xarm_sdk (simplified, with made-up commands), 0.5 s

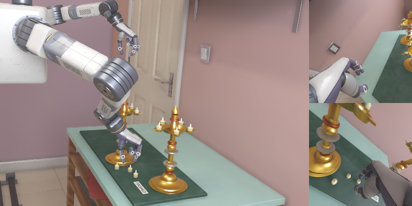R 416 -225 878, 0 0 -100, 100 0 0, 13, tips 15 27 125, 15 67 125, 6 44 74, -10 40 66, -21 39 60. L 539 200 1233, 0 0 -100, -87 50 0, 36, tips 15 -21 125, 24 -72 126, 6 -73 126, -10 -40 66, -22 -39 60. Base. Camera -83 -1474 1440, 41 88 -24, 91 -40 8
right.set_servo_cartesian([415.5, -225.1, 877.8, -179.7, 0.0, 90.1])
right.set_gripper_position(117)
right.move_thumb(15.1, 27.2, 124.7)
right.move_index(14.9, 67.0, 125.3)
right.move_middle(6.2, 43.8, 73.9)
right.move_ring(-9.6, 40.0, 65.8)
right.move_little(-20.9, 39.1, 59.5)
left.set_servo_cartesian([538.7, 199.9, 1232.9, -179.9, -0.1, -119.9])
left.set_gripper_position(321)
left.move_thumb(15.3, -21.1, 124.6)
left.move_index(23.8, -72.3, 125.8)
left.move_middle(6.1, -72.5, 125.6)
left.move_ring(-10.0, -40.2, 66.1)
left.move_little(-21.5, -39.1, 59.6)
base.move(0.0, 0.0, 0.0)

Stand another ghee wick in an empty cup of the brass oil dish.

right.set_servo_cartesian([421.8, -230.9, 873.4, -179.7, 0.0, 90.0])
right.set_gripper_position(116)
right.move_thumb(14.9, 27.2, 124.7)
right.move_index(14.8, 66.9, 124.7)
right.move_middle(6.1, 43.9, 74.2)
right.move_little(-20.7, 39.2, 59.7)
left.set_servo_cartesian([538.2, 200.0, 1232.8, -179.9, -0.1, -119.9])
left.set_gripper_position(324)
left.move_thumb(15.7, -20.9, 124.7)
left.move_index(23.8, -72.8, 125.9)
left.move_ring(-9.6, -40.2, 66.5)
left.move_little(-20.5, -38.7, 59.3)
